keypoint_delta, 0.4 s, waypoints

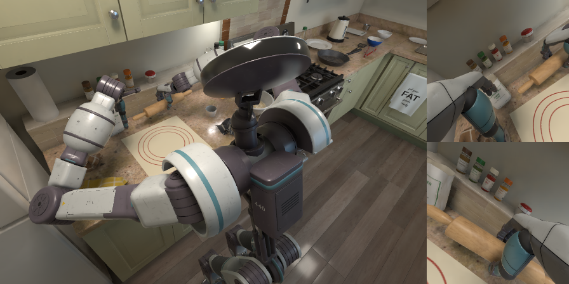R -253 787 1099, -12 98 13, -70 -17 69, 48, tips 22 22 153, 30 89 155, 6 90 154. L -418 696 848, 0 100 0, 60 0 -80, 119, tips 21 13 152, 30 -130 154, 6 -130 154. Base. Camera 1796, 3 71 71, 100 -4 0

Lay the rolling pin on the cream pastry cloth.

R500496497491497510513503490t503532492i499479494m500490497 L500500500
